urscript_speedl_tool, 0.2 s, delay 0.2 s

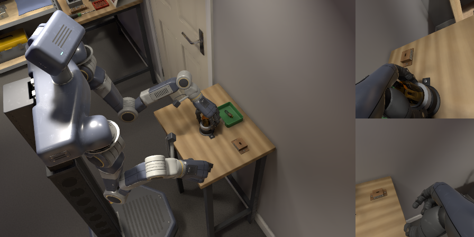R -18 1026 629, 14 82 56, 97 0 -24, 20, tips 15 23 124, 15 72 125, 7 43 74, -10 40 66, -22 39 59. L 11 1148 921, 0 100 1, -81 -1 59, 50, tips 16 -15 124, 22 -81 125, 4 -80 125, -13 -74 121, -28 -75 109. Base. Camera 1197, -8 76 64, 99 10 0

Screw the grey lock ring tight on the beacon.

speedl(in_tool([0.000, 0.000, 0.000, 0.00, 0.00, 0.00]), a=5) # right
rq_move(203) # right
set_thumb([0.000, 0.000, 0.000]) # right
set_index([0.000, 0.000, 0.000]) # right
set_middle([0.000, 0.000, 0.000]) # right
set_ring([0.000, 0.000, 0.000]) # right
set_little([0.000, 0.000, 0.000]) # right
speedl(in_tool([-0.001, -0.004, 0.002, 0.02, -0.01, 2.11]), a=5) # left
rq_move(161) # left
set_thumb([0.003, -0.023, -0.010]) # left
set_index([-0.001, 0.011, 0.000]) # left
set_middle([0.003, 0.005, 0.000]) # left
set_ring([0.000, 0.000, 0.000]) # left
set_little([0.000, 0.000, 0.000]) # left
set_base([0.000, 0.000, 0.00])
